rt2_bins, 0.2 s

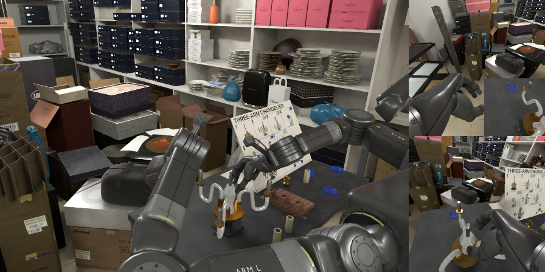R 508 110 165, 22 43 -87, 92 -40 4, 47, tips 15 16 124, 24 78 126, 6 78 125, -10 40 64, -21 39 58. L 475 343 251, 30 -41 -86, -81 -58 0, 24, tips 15 -28 124, 24 -66 125, 6 -66 125, -10 -40 66, -22 -39 60. Base. Camera -192 635 666, 81 -47 -36, -50 -87 1

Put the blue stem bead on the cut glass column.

0 133 97 137 129 129 126 128 128 128 128 128 128 128 128 128 128 128 128 129 128 128 128 128 128 128 128 128 128 192 128 128 128 128 128 128 128 128 128 128 128 128 128 128 128 128 128 128
